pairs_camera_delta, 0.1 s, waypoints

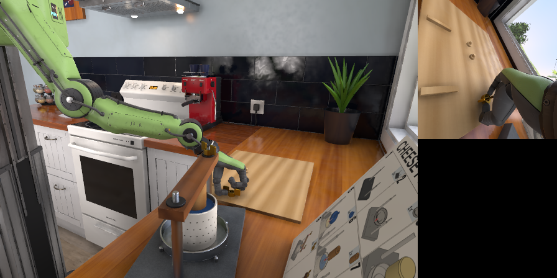R 69 161 709, 12 99 4, 95 -13 30, 12, tips 17 27 106, 18 63 108, 6 44 74, -10 40 66. Base. Camera 373, 1 -96 -29

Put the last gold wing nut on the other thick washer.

position x=+0 y=+0 z=+0 rotation rx=+0.1 ry=-0.1 rz=+0.0 grip=-3 thumb thumb_x=+0 thumb_y=+0 thumb_z=+0 index index_x=+0 index_y=-2 index_z=+0 middle middle_x=+0 middle_y=+0 middle_z=+0 ring ring_x=+0 ring_y=+0 ring_z=+0 | base forward=+0 left=+0 turn_left=+0.0
